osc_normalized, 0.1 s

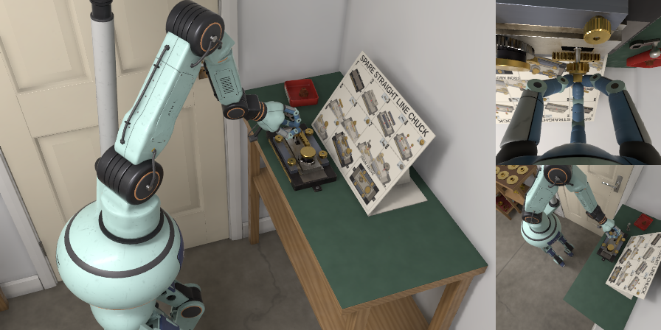R 468 284 103, 79 16 -59, 11 91 39, 3, tips 0 -15 145, 11 6 145, -1 0 140. Base. Camera 84 -984 1215, 13 70 -70, 98 -18 -1

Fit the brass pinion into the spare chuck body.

[-0.002, 0.002, -0.013, 0.000, 0.000, 0.000, 0.99, 0.000, 0.000, 0.000, 0.000, 0.000, 0.000, 0.000, 0.000, 0.000, 0.000, 0.000, 0.000]
